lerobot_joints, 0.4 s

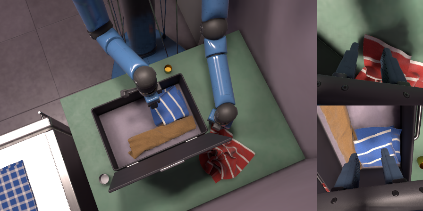R joints -16 -6 123 0 -109 -76, 400 -128 187, 14 3 -99, -99 -2 -14, 40. L joints -13 25 58 -1 -81 -35, 568 111 40, 2 1 -100, 74 67 3, 41. Torso joints 774. Base. Camera 674 -210 1339, -21 8 -97, 37 93 0
{"right_j1.pos": -15.5, "right_j2.pos": -5.6, "right_j3.pos": 123.4, "right_j4.pos": -0.3, "right_j5.pos": -109.4, "right_j6.pos": -75.6, "right_grip.pos": 42, "left_j1.pos": -12.6, "left_j2.pos": 24.6, "left_j3.pos": 57.7, "left_j4.pos": -1.1, "left_j5.pos": -81.2, "left_j6.pos": -35.3, "left_grip.pos": 44, "t1.pos": 773.7, "forward.pos": 0.0, "left.pos": 0.0, "turn_left.pos": 0.0}

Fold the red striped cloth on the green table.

{"right_j1.pos": -15.5, "right_j2.pos": -5.6, "right_j3.pos": 123.4, "right_j4.pos": -0.3, "right_j5.pos": -109.4, "right_j6.pos": -75.6, "right_grip.pos": 42, "left_j1.pos": -12.8, "left_j2.pos": 27.4, "left_j3.pos": 48.5, "left_j4.pos": -1.1, "left_j5.pos": -74.8, "left_j6.pos": -36.9, "left_grip.pos": 45, "t1.pos": 773.7, "forward.pos": -0.1, "left.pos": 0.0, "turn_left.pos": 0.0}
